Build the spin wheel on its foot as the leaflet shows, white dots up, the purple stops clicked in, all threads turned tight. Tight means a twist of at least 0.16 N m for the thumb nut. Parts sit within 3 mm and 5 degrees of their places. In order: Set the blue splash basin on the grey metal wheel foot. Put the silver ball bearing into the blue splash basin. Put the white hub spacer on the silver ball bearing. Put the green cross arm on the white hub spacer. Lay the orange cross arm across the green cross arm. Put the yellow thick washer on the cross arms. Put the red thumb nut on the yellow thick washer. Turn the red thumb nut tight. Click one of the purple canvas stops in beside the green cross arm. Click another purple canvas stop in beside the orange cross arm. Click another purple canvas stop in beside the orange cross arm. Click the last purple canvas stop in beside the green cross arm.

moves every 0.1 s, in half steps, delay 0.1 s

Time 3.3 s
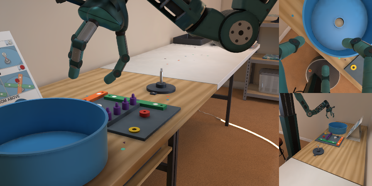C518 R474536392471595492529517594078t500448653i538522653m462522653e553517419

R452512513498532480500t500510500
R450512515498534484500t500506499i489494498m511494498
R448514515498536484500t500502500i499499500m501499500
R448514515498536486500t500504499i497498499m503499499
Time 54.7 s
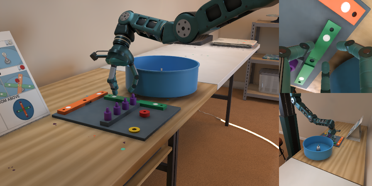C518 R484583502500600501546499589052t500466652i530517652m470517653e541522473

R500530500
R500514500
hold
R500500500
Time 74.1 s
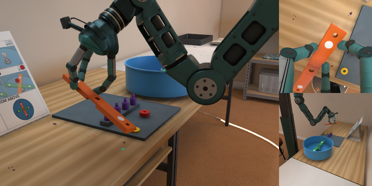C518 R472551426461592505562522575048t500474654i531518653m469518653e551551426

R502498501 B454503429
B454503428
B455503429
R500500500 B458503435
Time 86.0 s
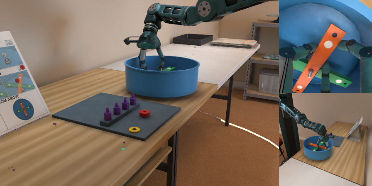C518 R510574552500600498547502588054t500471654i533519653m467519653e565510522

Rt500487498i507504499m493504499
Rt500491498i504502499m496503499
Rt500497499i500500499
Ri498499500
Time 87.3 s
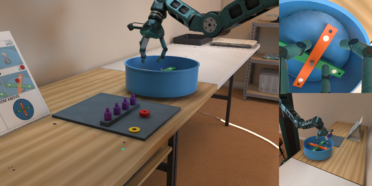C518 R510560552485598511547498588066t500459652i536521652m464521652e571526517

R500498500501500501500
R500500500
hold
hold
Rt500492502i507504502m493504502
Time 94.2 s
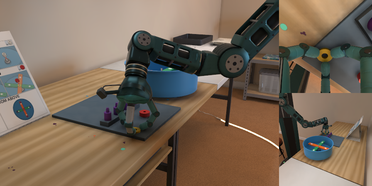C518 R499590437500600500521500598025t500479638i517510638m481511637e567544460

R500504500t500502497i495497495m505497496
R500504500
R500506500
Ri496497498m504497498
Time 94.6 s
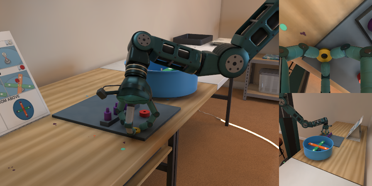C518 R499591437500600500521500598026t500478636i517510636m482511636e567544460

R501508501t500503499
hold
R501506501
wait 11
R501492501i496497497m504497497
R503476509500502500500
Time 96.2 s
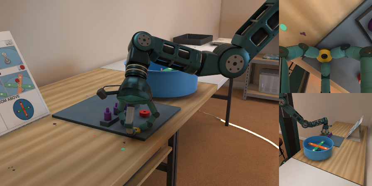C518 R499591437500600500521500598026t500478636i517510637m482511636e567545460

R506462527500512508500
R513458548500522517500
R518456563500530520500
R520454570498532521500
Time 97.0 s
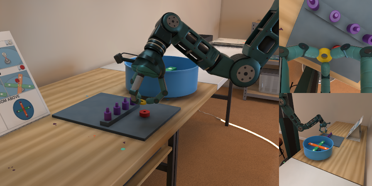C518 R504574459477597501551511585026t500478636i517510636m482511636e583555469

R519462575493534515500i496496497m504496497
R519464575493536513500i496496497m504496497
R518466580493536510500i496496497m504496497
R518470580494536506500i496496497m504496497
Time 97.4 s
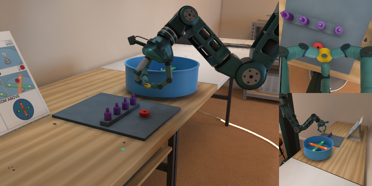C518 R508566475466594503569522569026t500478636i517510636m482511636e589558474

R519474578493536501500i496496497m504496497
R518478577493538498500i496496497m504496497
R517482578494538497500i496496497m504496497
R517486578493536496500i496496497m504496497
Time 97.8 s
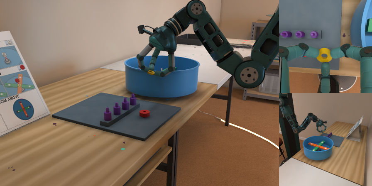C518 R512560491467594507585526546026t500478636i517510636m482511636e589557479

R518490577492536494500i496496497m504496497
R518494577490536490500i496496497m504496497
R518498577489536488500i496496497m504496497
R515500577490534487500i496496497m504496497
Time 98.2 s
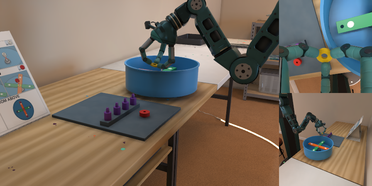C518 R516559508474596508595524521026t500478636i517510636m482511636e587555486

R515504574489534486500i496496497m504496497
R515508571490534484500i496496497m504496497
R515510571490534484500i496496497m504496497
R515510571492534483500i496496498m504496497
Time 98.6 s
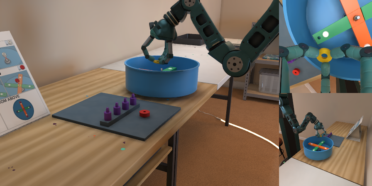C518 R519560523486599505599514495026t500478636i517510636m482511636e584550493

R515514571492532483500i496496498m504496497
R514520567492530483500i496496497m504496497
R509532547496522487500i496496497m504496497
R505540523i496496497m504496497
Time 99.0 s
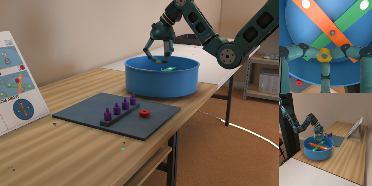C518 R523564537499600500596501472026t500478636i517510637m482511636e581546500

R503530506501502499500i496496497m504496497
Ri496496497m504496497
Ri496496497m504496497
Ri496496497m504496497
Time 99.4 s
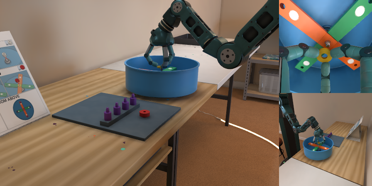C518 R523568539501600500595499469026t500478636i517510637m482511636e582547499

R501500501i496496497m504496497
R504500516i496496497m504495497
R506504527500502503500i496496497m504495497
R505510523t500503499i497496497m504495497
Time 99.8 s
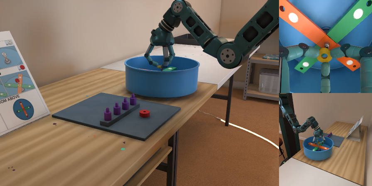C518 R524569542500600500595500469026t500478636i517510637m482511636e583547500

R503516509i497496497m504495497
R500518500i497496497m504496497
R501520499i496496497m504496497
R501522499i497496497m504496497
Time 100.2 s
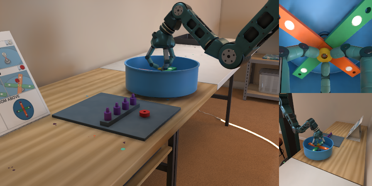C518 R524572543500600500595500469026t500478637i517510637m482511636e584548500

R500520500i497496497m504496497
R500512500t500502499i497496497m504496497
Rt500503498i497496497m504496497
Rt500502499i497496497m504496497
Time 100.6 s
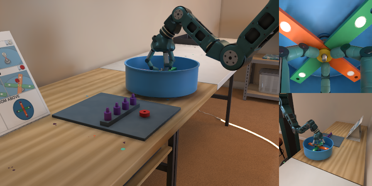C518 R524575543499600500595501469026t500478636i517510636m482511636e585549499

Ri497496497m504496497
Ri497497498m503497498
Rt500501500i499499499m501499499
Rt500499500i501500500m499500500
Rt500498500i501501500m499501500
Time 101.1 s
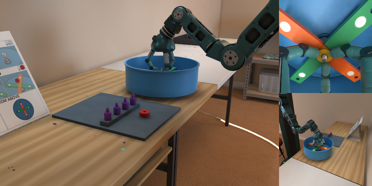C518 R524575543499600500595501469026t500478636i517510636m482511636e585549499

Rt500497500i502501500m498501500
Rt500497500i503502500m497502500
Rt500496500i506503500m496502500
Rt500498500
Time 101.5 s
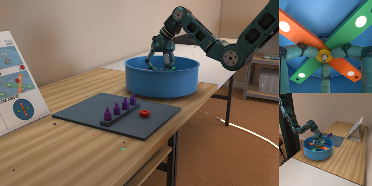C518 R524575543500600500595500469031t500474636i519511636m479512636e585549499

hold
hold
hold
hold
R500496500
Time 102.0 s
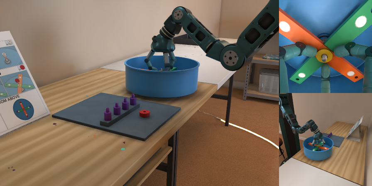C518 R524575543499600500595501469038t500473636i523513636m477513636e585549499

R500482500
R500464500
R500444500503500503500
R500434500506500506500
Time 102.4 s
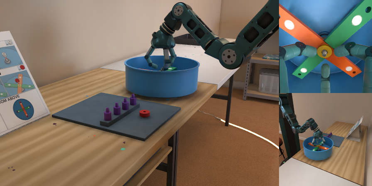C518 R524568543499600501595502469038t500473636i523513636m477513636e583547500

R500444500506500506500
R500462500504500504500
R500480500
R500492500
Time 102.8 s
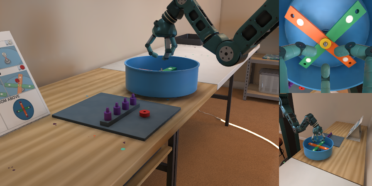C518 R524559543495600504595506469038t500473636i523513636m477513636e582545502

hold
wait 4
R501502501
hold
R500500500
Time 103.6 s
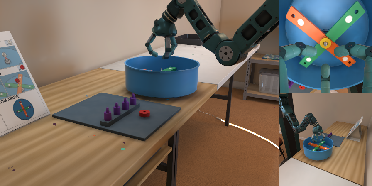C518 R524559543495600504595506469038t500473636i523513636m477513636e582545502

hold
Rt500500501m499500501
Rt500493506i506503506m494504506
Rt500478514i521512515m479512515
Rt500460516i534519517m467519516
Rt500453510i539522510m461522510
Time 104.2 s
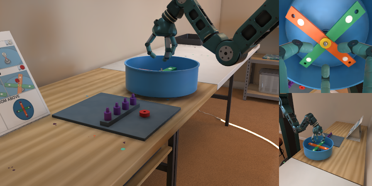C518 R524559543495600504595506469081t500451650i542524651m458524651e582545502

hold
Rt500482498i518510498m482511498
hold
hold
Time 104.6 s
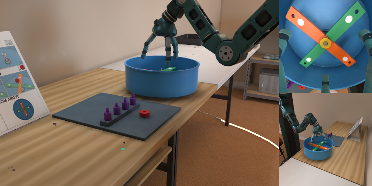C518 R524559543495600504595506469148t500417653i571541653m429541653e582545502

Rt500499500
hold
R500498497501498501500t500506500i498499500m503498500
R496488476504494507500t500513500i493496500m508496500
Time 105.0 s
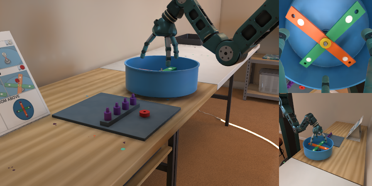C518 R524559543495600504595506469148t500417653i572542653m428542652e582545502

R490478452507490513500i490494500m511494500
R486468425509484519500t500509500i490494500m510494500
R482460409512478522500t500505500i491495500m510494500
R481460399511476520500t500505500i491495500m510494500
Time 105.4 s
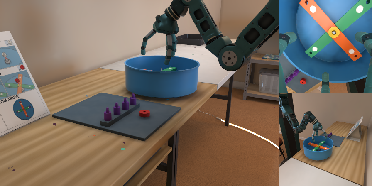C518 R521553529482598510596520481122t500431653i560535653m441534652e583550494

R480464398509476519500t500505500i491495500m510494500
R478472396508476514500t500506500i491495500m510494500
R477480398507474510500t500507500i490494500m510494500
R477498398503474503500t500508500i490494500m510494500
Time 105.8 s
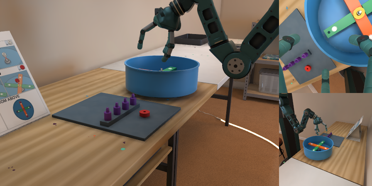C518 R516546507469594513595531500099t500438653i549528653m453527652e583553485

R477516398500474494500t500508500i490494500m510494500
R477536400498476486500t500508500i490494500m510494500
R477550406498476480500t500508500i490494500m510494500
R477560412495478477500t500508500i489494500m510494500
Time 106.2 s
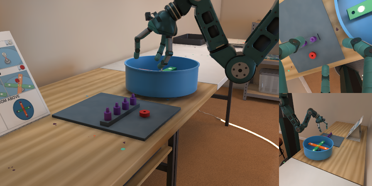C518 R511553486476597507596523517074t500448653i537522653m465520653e581554476

R479564417496478476500t500511500i489494500m509495500
R481568422495480474500t500512500i495497500m505497500
R482568426495480474500t500512500i495497500m504498500
R484554440495484480500t500512500
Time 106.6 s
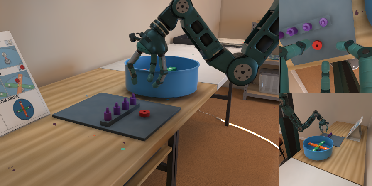C518 R508567469494600502595505531052t500462653i528516653m473516653e579553469

R488538459496490484500t500503499i493496498m506497499
R495520480t500502500i499499500m501500500
R500506494499498499500t500503500
hold
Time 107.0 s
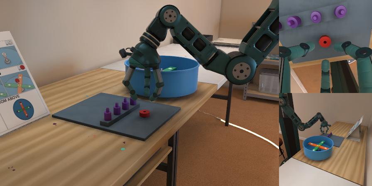C518 R506573463501600500593499536044t500467653i525514652m475514652e577552468

hold
R500520500
R497540500
R500554500
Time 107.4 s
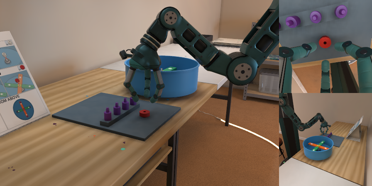C518 R506577463501600500593499536043t500470653i526515653m475515652e579553468

R500554500
R500546500
R500530500
R500514500
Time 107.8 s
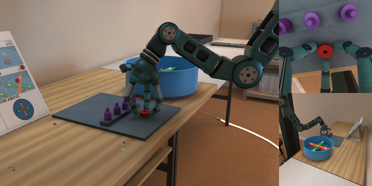C518 R506586463501600500593499536043t500470653i526515653m475515652e582555467

hold
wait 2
Rt500506500i495497500m504498500
hold
Rt500506500i495497500m504497500
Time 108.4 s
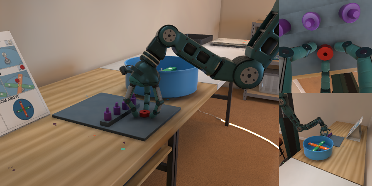C518 R506587463501600500593499536038t500473653i524514653m476514653e583555467

Rt500506500i495497500m504497500
Rt500506500i495497500m504497500
Rt500501500i499499500m505497500
Rt500504498i495497497m504498498
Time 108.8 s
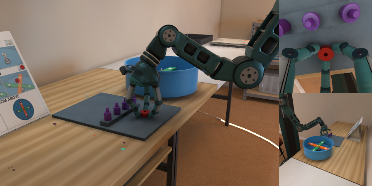C518 R506586463501600500593499536029t500478654i520512654m479512653e583555467

Rt500507496i491495495m508495496
hold
hold
hold
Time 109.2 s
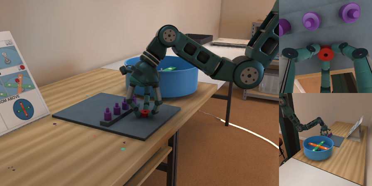C518 R506587463501600500593499536028t500479652i519511652m480512653e583555467

hold
R503474509501500504500t500506498
R507446521503500509500
R512424541502500517500
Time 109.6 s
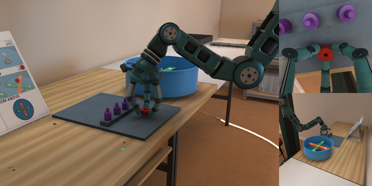C518 R507581465498600501593502536028t500479652i519511652m480512653e583555468

R518414560504500524500m509495496
R522412570506500527500t500508497i490495496m510494495
R521412574506500527500i489494495
R521420577507500524500t500509496m511493494
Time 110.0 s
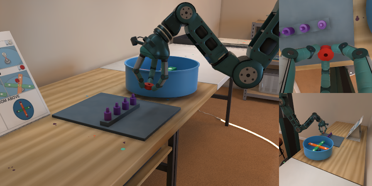C518 R510563479478598504591519536028t500479652i519511652m480511652e585556473

R522428584507502519500
R523444594507502510500
R526460602506502503500
R527486607503502492500t500507497i490495496m509494496
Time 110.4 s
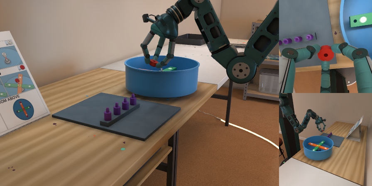C518 R515551499469595509590526536027t500479652i519511652m480511652e584554484

R527508610500500483500t500506498i491495497m508495497
R524526609498500477500t500507497i490495496m509494496
R523534608493500476500t500508497i489494495m511494495
R523542605491500473500i489494495
